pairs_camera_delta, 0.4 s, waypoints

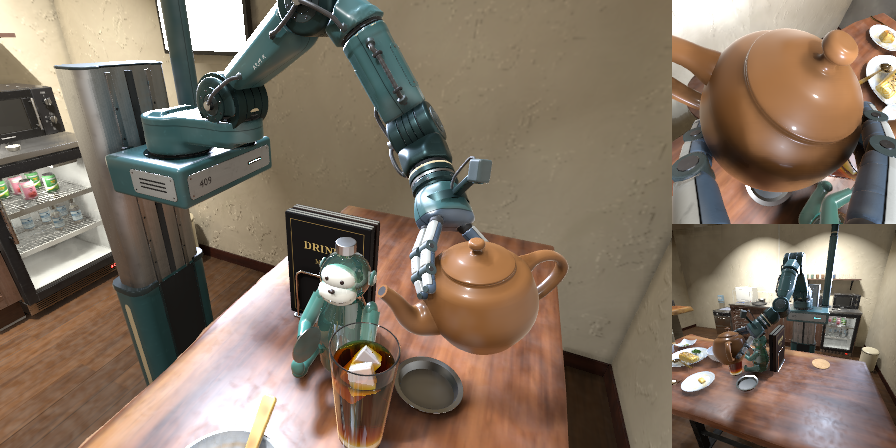R 151 67 422, 16 87 -46, -92 -3 -39, 106, tips 0 -64 122, 10 61 124, -10 57 124. Camera 463, 0 -89 -45

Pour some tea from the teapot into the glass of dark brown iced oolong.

position x=+1 y=-2 z=+1 rotation rx=+0.5 ry=+3.4 rz=-7.2 grip=-12 thumb thumb_x=+0 thumb_y=+44 thumb_z=+5 index index_x=+0 index_y=-38 index_z=+5 middle middle_x=+0 middle_y=-35 middle_z=+2
